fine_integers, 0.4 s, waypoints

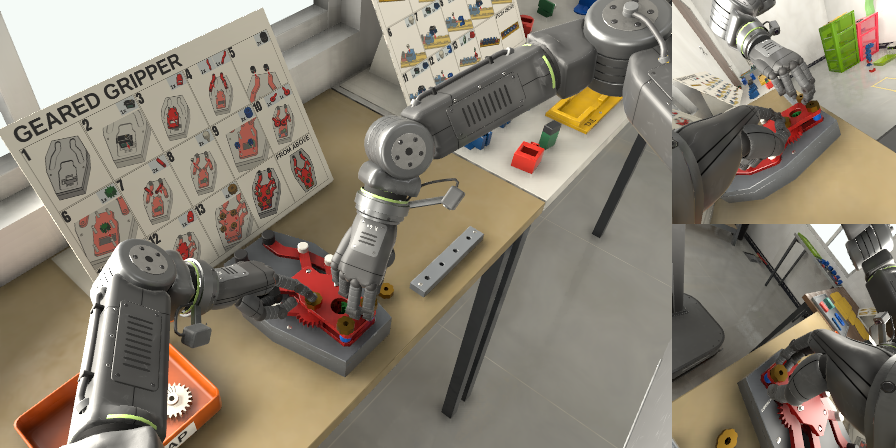R 435 -90 77, 1 -2 -100, -20 98 -2, 26, tips 12 20 105, 20 59 105, 5 58 105, -8 34 56, -18 33 50. L 514 2 66, -32 -17 -93, 14 97 -22, 0, tips 27 -65 79, 25 -92 102, 4 -33 54, -8 -31 50, -19 -31 46. Base. Camera 199 316 701, 40 -56 -72, -80 -59 1
43483,-8971,7713,-3177,31208,-379,2617,1239,1973,10454,2041,5890,10542,545,5811,10538,-817,3394,5562,-1791,3254,5002,51403,169,6559,-2449,-28102,2844,0,2712,-6525,7945,2451,-9209,10227,425,-3347,5381,-828,-3115,4956,-1858,-3132,4582,0,0,0

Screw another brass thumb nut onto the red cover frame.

43425,-8763,7655,-15604,27286,9,2651,1232,1993,10451,2046,5925,10559,564,5903,10545,-821,3406,5501,-1799,3293,4896,51392,229,6120,-2439,-28141,2606,0,2704,-6520,7943,2215,-8342,10505,423,-3349,5372,-836,-3160,4884,-1802,-3113,4605,-76,9,0
